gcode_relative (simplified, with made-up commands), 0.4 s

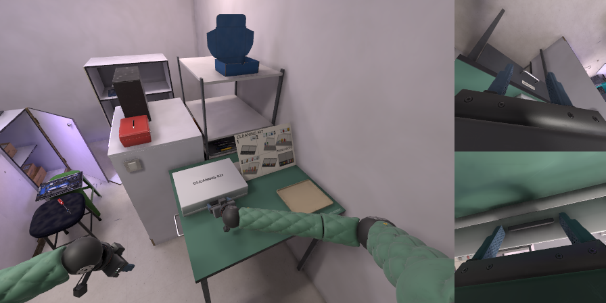R 744 -73 54, 81 19 -56, -22 97 0, 100. L 486 304 141, 28 -12 -95, 67 73 11, 60. Base. Head -10 37. Camera 147 -12 854, 78 -14 -61, -17 -98 0

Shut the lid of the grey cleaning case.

T1 G91 G1 X-48.7 Y-11.8 Z37.3 A-0.8 B3.7 C0.0 S99.9
T2 G91 G1 X-0.1 Y0.0 Z0.0
